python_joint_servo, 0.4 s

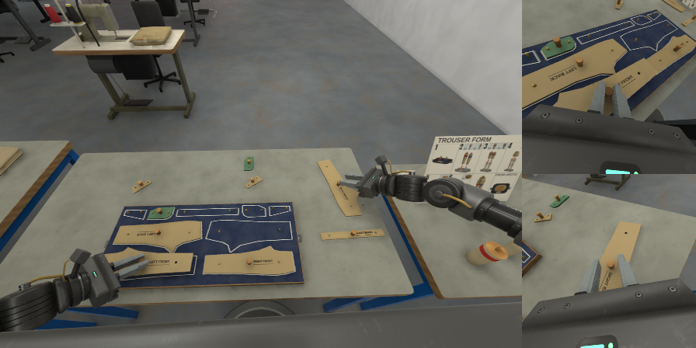R joints 35 63 -60 96 -20 1 -121, 568 -346 55, 61 55 -58, 67 -74 0, 31. L joints 31 88 -103 132 20 -7 -139, 302 324 70, 55 -58 -60, -73 -69 0, 14. Torso joints 821. Base. Camera 126 -3 661, 63 -3 -78, -5 -100 0
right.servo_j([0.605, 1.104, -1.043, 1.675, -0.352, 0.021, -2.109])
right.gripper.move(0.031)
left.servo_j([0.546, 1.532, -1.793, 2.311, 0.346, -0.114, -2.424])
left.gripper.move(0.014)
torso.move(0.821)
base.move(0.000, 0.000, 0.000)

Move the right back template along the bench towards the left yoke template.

right.servo_j([0.603, 1.064, -1.053, 1.630, -0.344, 0.023, -2.132])
left.servo_j([0.526, 1.494, -1.803, 2.281, 0.379, -0.128, -2.441])
left.gripper.move(0.000)
